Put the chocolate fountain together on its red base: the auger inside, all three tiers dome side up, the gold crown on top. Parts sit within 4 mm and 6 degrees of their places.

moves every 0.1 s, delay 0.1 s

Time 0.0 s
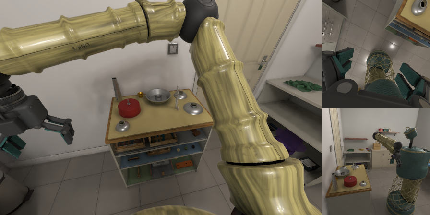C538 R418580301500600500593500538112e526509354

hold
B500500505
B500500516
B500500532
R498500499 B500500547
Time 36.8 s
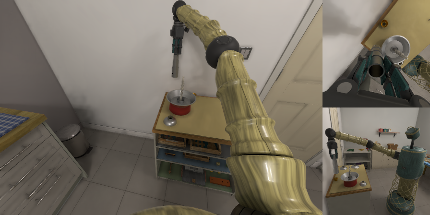C538 R528553480500600500521500402032e563530369

R511464460
R512471456
R513475454e552481475
R512479454e545479472
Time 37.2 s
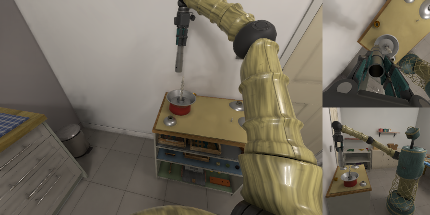C538 R533539462500600501521501402032e586521359

R510489460e539485475
R508499468e533495483
R505507481e522502491
R502512493e512505497
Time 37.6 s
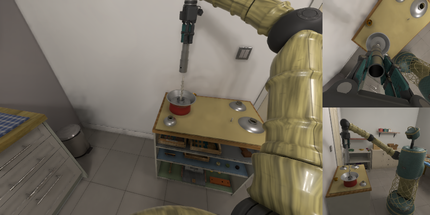C538 R538535447500600501522501402032e601517351

R499509498e505504500
Re501501500
hold
hold
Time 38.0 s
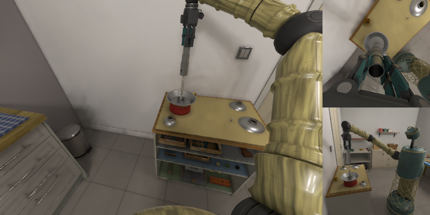C538 R538538446500600500522500402032e602518351

hold
hold
hold
hold
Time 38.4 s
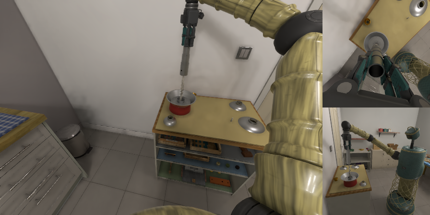C538 R538538446500600500522500402032e602518351

hold
R499505499
R499512499
R500522500
R500529500
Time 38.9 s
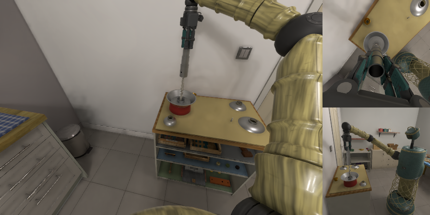C538 R538544446500600501521500402032e605520351

R499532499
R499532499
R499535499
R500539499
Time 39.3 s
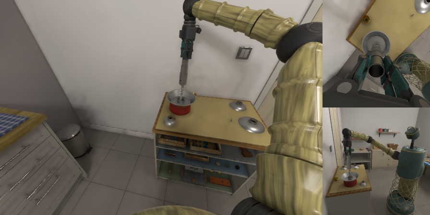C538 R538559446500600501522501402032e609526352

R500541499
R500541499
R500539498499500501500
R499537498
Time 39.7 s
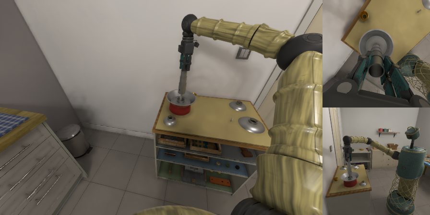C538 R538580446499600500522500402032e614533353

R499530499500500500500
R500522499
R500514499
R499511499
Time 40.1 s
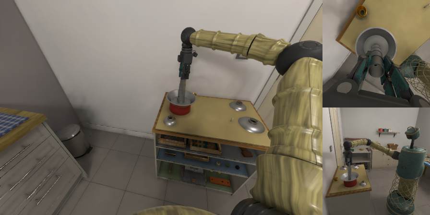C538 R538589446500600500521500402032e616537354

R499510499
R499509499
R499505499
R500501499500500500526
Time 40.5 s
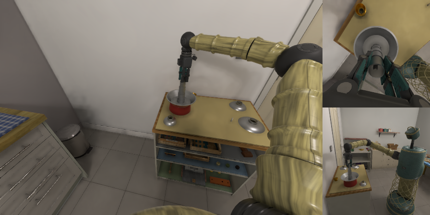C538 R538593446500600500521500402032e616538354

hold
hold
hold
R499499499
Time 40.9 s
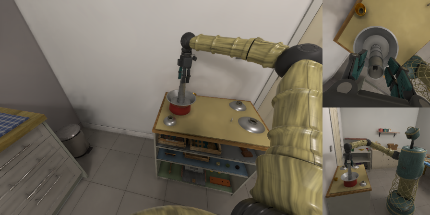C538 R538594446500600500521500402058e616538354

hold
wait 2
R499495500
R499489500
R499481499
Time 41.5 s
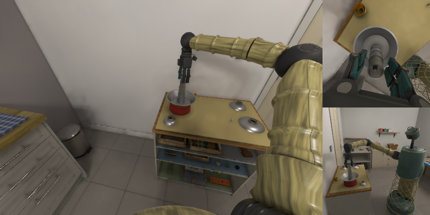C538 R538592446500600500521500402058e616538354

R499474499
R499470499
R499471500
R500480500
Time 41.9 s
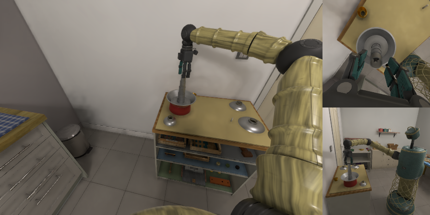C538 R538581446499600500521500402058e614533353

R500488500
R500494500
hold
hold
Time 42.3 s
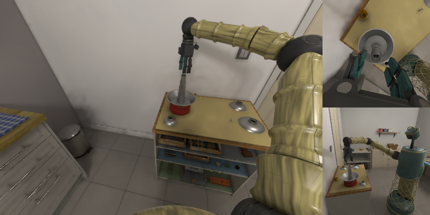C538 R538576446500600500521500402058e614532353

hold
B501500496
B505500485
B510500470
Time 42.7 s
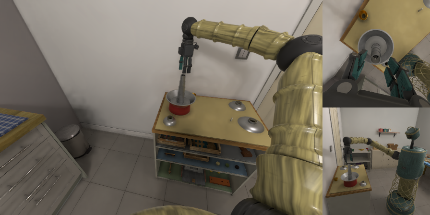C538 R538576446500600500522500402058e614532353

R502500500 B514499456
B517499444
R502499499 B520499436
B522499433
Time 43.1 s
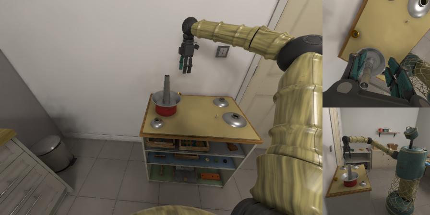C538 R539576446500600500521500402058e614532353

R500500499 B522499431
B520499435
B518499442
R498498499 B515499453
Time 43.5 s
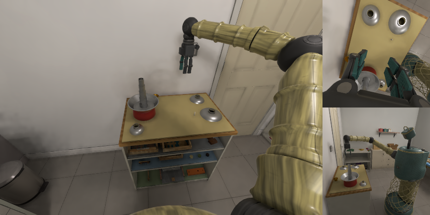C538 R539577446499600500521500402058e614532352

B511499467
R497499499 B506500483
R497499499
R496499499
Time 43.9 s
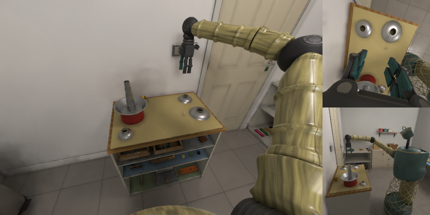C538 R538577446499600500521500402058e614532353

hold
hold
hold
hold
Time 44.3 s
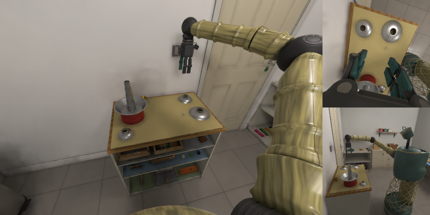C538 R538577446500600500521500402058e613532353

hold
R501502498501502501520
R504506497501504503500
R508512496502506507500
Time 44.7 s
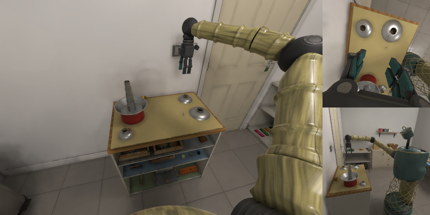C538 R539578445498600501519501402077e616533352

R511517495503509509500
R514521494503511511500
R515522493504512512500
R515523492504512513500
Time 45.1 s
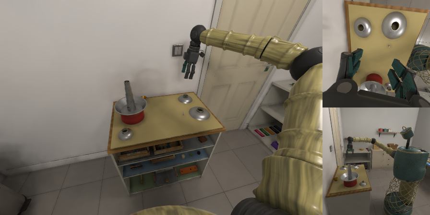C538 R545588443481598509500509400078e630542346

R516523492504512513500
R516524493504513513500
R515523493504513513500
R515522493504512512500
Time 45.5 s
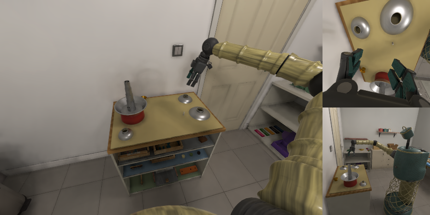C538 R552597440467592518481513403078e645554336

R515523493504512512500
R515523493504512513500
R515523493504512513500
R516522493504512512500
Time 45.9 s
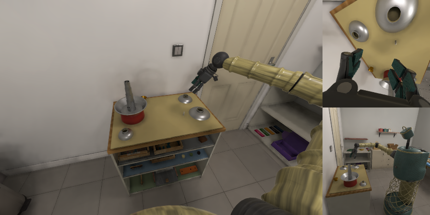C538 R559608438454583531461513409078e658568324

R516522493504513512500
R515523493504513513500
R515523493504512513500
R516524493504512512500
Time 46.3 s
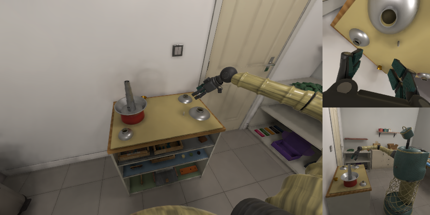C538 R566618435447572545442508419078e667581311

R516526493504512512500
R514528494504511511500
R512529494503510510500
R507523496502507507500
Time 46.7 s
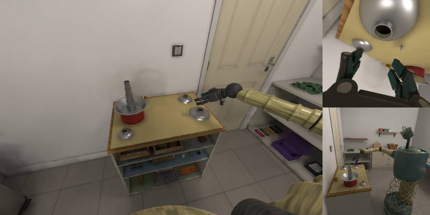C538 R573631433445560558428501431078e672591300

R502516497
R500508499
hold
hold
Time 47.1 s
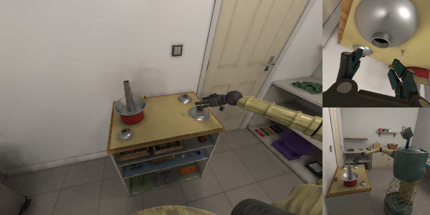C538 R573635432445558560426500432078e671592298

hold
hold
hold
hold
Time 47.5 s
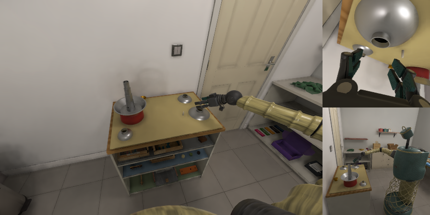C538 R572635432445558560426500432078e671592298

R499500499
R500501500
R501505501
R501510502
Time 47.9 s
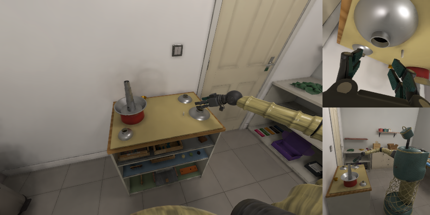C538 R573636432445558560426500432078e672592299

R501518502
R501522501
R500519500
R499512500501501500500
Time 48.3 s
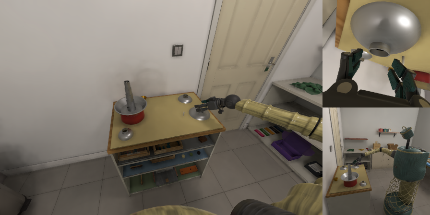C538 R574645433445558560426500432078e671591300

R499505499
R498501499500500500500
R498499499
R498499499500500500462
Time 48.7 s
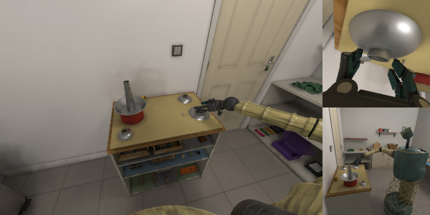C538 R573646433445558560426500433078e671591300

hold
hold
hold
hold
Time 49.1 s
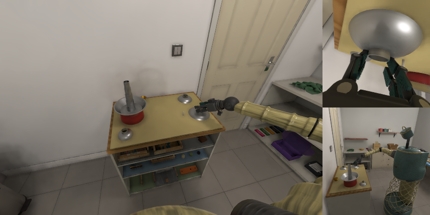C538 R573646433445557560426500433053e671591300

hold
hold
hold
R500493500
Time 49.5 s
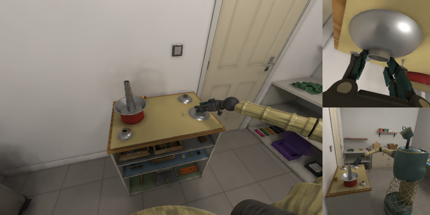C538 R573645433445557560426500433053e671591300

R499485500
R491473499500499500500
R482464498500497500500
R470460497500495500500
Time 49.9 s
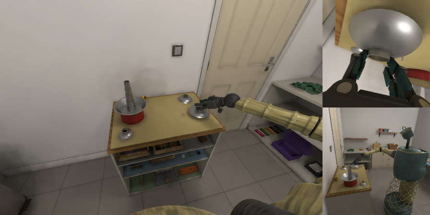C538 R570635433444558559427500431053e671590301

R461462497500494500500
R456464497500494499500
R454467496500494500500
R453468495501493500500
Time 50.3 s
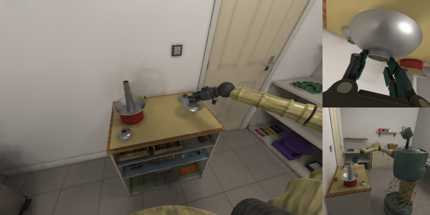C538 R549618431438558553435500424053e665582310

R453468495501493500500
R454469496500493500500
R455470496500493500500
R457470496500494500500e483481523
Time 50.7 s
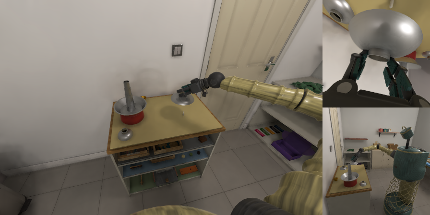C538 R530604429433558547443501418053e660571322

R457470497500494501500e480479524
R458471498500493501500e478476524
R457470498500493500500e477477524
R455469496500493500500e475477524
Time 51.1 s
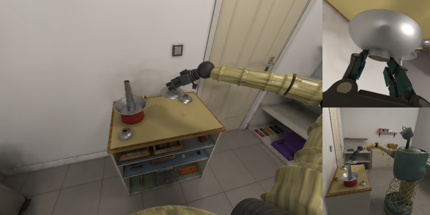C538 R513593428429558540450500413053e650561332

R454468495501493500500
R455468496501494500500
R455469496500494500500
R455470497500494500500
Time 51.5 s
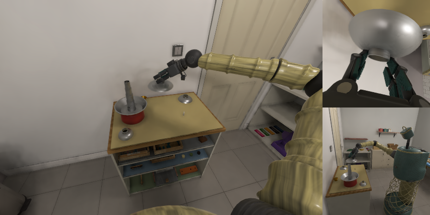C538 R493580427426558533459500409053e637550343

R454470496500493500500
R453471496501493501500
R453473496501493501500
R452477496500492500500
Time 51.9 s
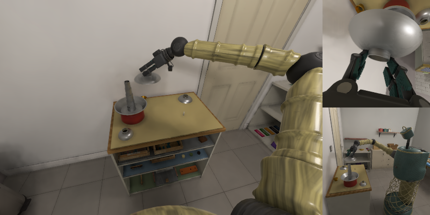C538 R473567425422558525470500405053e622542352

R450481496500492500500
R451492496500492501500
R455503496501492501500
R468518497501494501500
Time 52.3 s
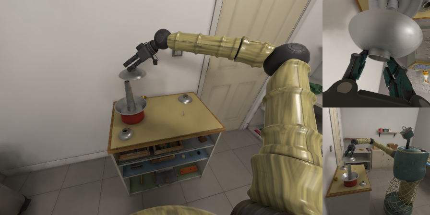C538 R452564423420558515482500402053e606539361

R480528498500496500500
R491526499500497500500
R497517499
R500510499
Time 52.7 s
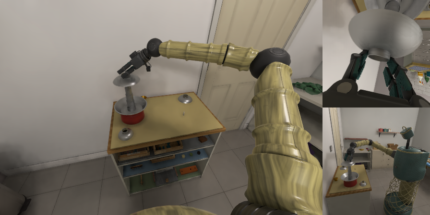C538 R446574422419558511487500401053e601544364

R500505499
R500503499
R500502499
R500501500
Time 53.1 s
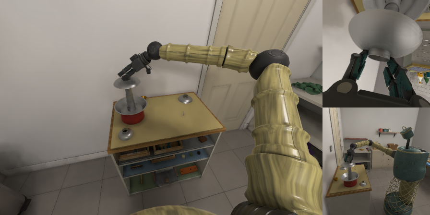C538 R446576422419558511487500401053e602545364

hold
hold
hold
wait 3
R500502496499500500500
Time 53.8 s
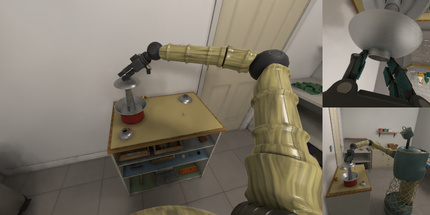C538 R446576422419558511487500401053e601545365

R500505493
R500512495
R500519498
R500528499
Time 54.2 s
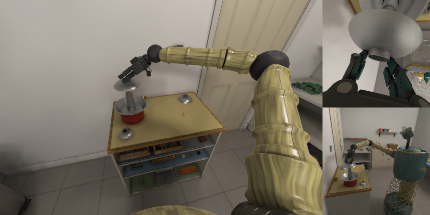C538 R446582421419558511487499401053e602547365

R500532499
R500532499
R500530499
R500524500
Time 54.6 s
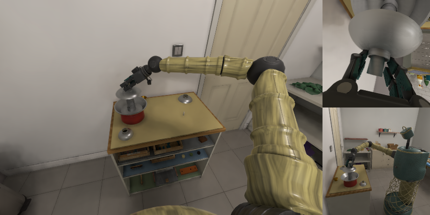C538 R446596421419558511487499401053e603553366

R500517500e500504501
R500511499e500500500
R500506499
R500503499
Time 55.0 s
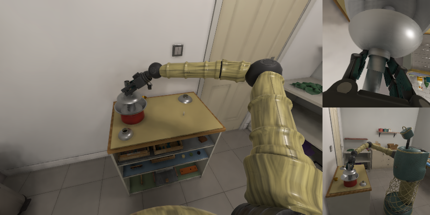C538 R446602421419558511487499401053e602554367

hold
hold
hold
R499505500
R499513500
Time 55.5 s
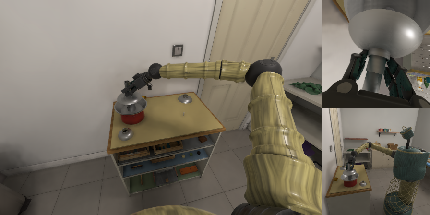C538 R446603421419558511487499401053e602554367

R500520500
R501523499
R500518499
R500511499
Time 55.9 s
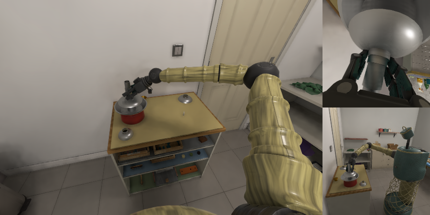C538 R446611421419558511487499401053e602558368

R499505499
R499501499500500500525
hold
R500500500
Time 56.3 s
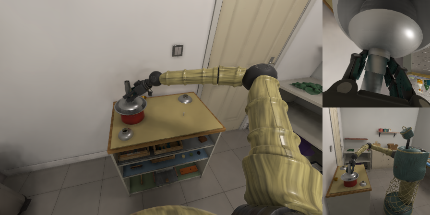C538 R446613421419558511487499401065e602559368

hold
hold
hold
R504496499
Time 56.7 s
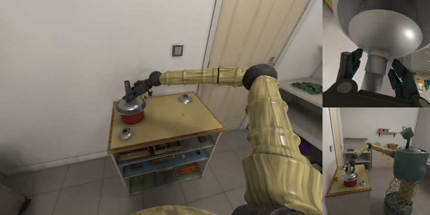C538 R446613421419558510487499401078e602559368

R512491498
R523485498500500499500
R533483500500500498500
R542487507500499495500
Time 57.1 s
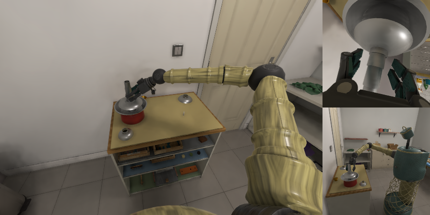C538 R456608421420559511486500401078e610558364

R548494515499498492500
R549502521499498490500
R548507525499498488500
R546510527499498487500
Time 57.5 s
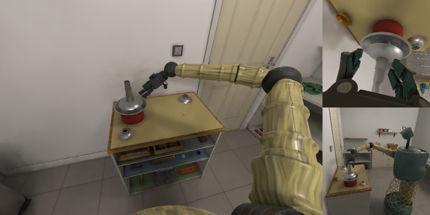C538 R480608431430571508489501401078e619559359

R544512527499497487494
R545515528499497486500
R544516529499498486500
R543516530500498486500
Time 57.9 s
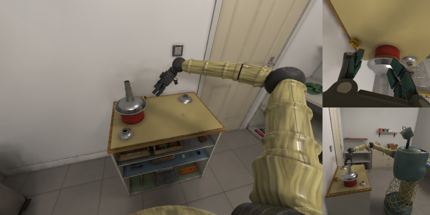C538 R497614442443582505493501400072e619559359

R544516531500498485500
R543516530500498485500
R543516530500498486500
R543517530500498486500
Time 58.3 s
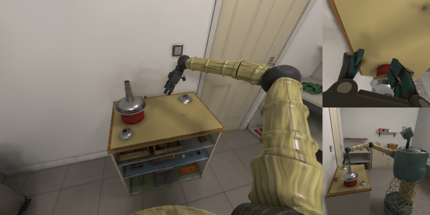C538 R516621455460592503497502400072e616558361

R543516530499498486500
R544516530500498485500
R544516530500498485500
R543516530500498485500
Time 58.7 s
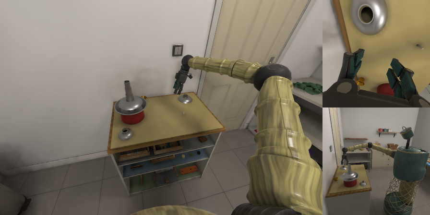C538 R536628468480598501500501400072e608558365

R542517530500498486500
R538521527500498487500
R530523521500498489500
R519520513501499493500
